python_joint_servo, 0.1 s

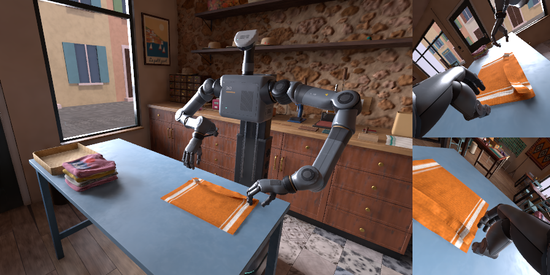R joints 10 49 -60 135 0 -82 71, 388 -92 93, -7 1 -100, 100 6 -7, 36, tips 17 21 123, 26 73 125, 6 73 124, -15 73 121. L joints 36 86 -86 93 0 43 55, 454 298 76, 4 -35 -93, -40 85 -34, 36, tips 17 -21 124, 26 -73 125, 6 -73 125, -15 -73 121. Torso joints 727. Base. Camera 1161 581 562, -75 -59 -30, -62 79 2
right.servo_j([0.174, 0.849, -1.050, 2.363, 0.006, -1.427, 1.238])
right.gripper.move(0.036)
right.move_thumb(0.017, 0.021, 0.123)
right.move_index(0.026, 0.073, 0.125)
right.move_middle(0.006, 0.073, 0.124)
right.move_ring(-0.015, 0.073, 0.121)
left.servo_j([0.624, 1.507, -1.492, 1.615, 0.008, 0.757, 0.955])
left.gripper.move(0.036)
left.move_thumb(0.017, -0.021, 0.124)
left.move_index(0.026, -0.073, 0.125)
left.move_middle(0.006, -0.073, 0.125)
left.move_ring(-0.015, -0.073, 0.121)
torso.move(0.727)
base.move(0.000, 0.000, 0.000)

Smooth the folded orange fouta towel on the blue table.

right.servo_j([0.173, 0.837, -1.046, 2.348, 0.007, -1.424, 1.249])
right.move_thumb(0.017, 0.020, 0.123)
left.servo_j([0.597, 1.575, -1.472, 1.754, 0.037, 0.585, 0.991])
